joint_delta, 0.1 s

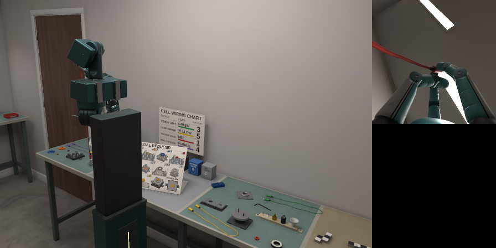R joints 53 60 140 51 -90 -16, 433 -153 1691, 63 34 70, -77 41 49, 17, tips 0 22 125, 13 8 156, -11 6 153. Torso joints 812. Base. Camera -1145 725 1805, 63 -72 -28, -75 -66 3

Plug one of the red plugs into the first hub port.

R500500500500500500485t500500500i488493494m514492492 B504500497
